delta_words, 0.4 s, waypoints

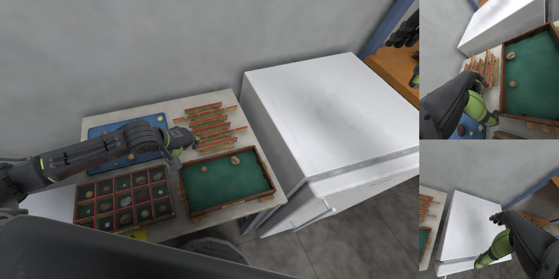R 344 217 316, 0 100 0, 20 0 98, 96, tips 15 -12 123, 21 106 124, 4 106 125, -13 107 122, -28 104 102. L -79 586 333, 0 100 0, -71 0 -71, 41, tips 15 -7 120, 15 -83 117, 6 -44 74, -9 -40 66, -21 -39 60. Base. Head 12 56. Camera 660, 0 83 56, 100 0 0

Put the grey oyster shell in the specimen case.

R right 0 tipaway 0 L left 88 down 9 away 42 cw 1 close 11t500492490i501506490m500500499r500500500l500500499 B500500500
